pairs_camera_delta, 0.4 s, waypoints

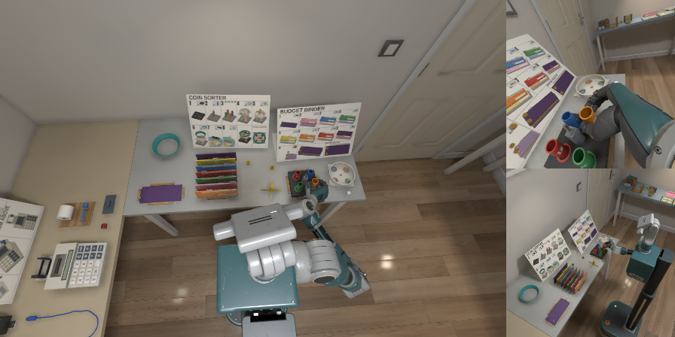R 301 69 1152, -6 -42 91, 100 -5 4, 25, tips 15 26 124, 24 65 125, 6 66 125, -10 42 56, -22 41 51. Base. Camera 1151, 1 -45 -89

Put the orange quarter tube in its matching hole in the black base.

position x=-1 y=+3 z=+6 rotation rx=+0.8 ry=-0.5 rz=+0.2 grip=-15 thumb thumb_x=+1 thumb_y=+12 thumb_z=-3 index index_x=-1 index_y=-7 index_z=-2 middle middle_x=+0 middle_y=-5 middle_z=-2 ring ring_x=+0 ring_y=+0 ring_z=+0 little little_x=+1 little_y=-1 little_z=+1 | base forward=+0 left=+0 turn_left=+0.0
